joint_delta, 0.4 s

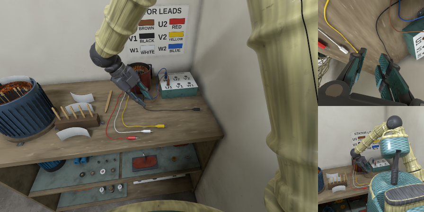R joints 146 -7 34 105 -40 -70 23, 631 -2 131, -3 -51 -86, 58 -71 40, 32. Torso joints 515. Camera 133 -11 549, 73 -8 -68, -12 -99 0

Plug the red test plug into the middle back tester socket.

R473457537477500403400500
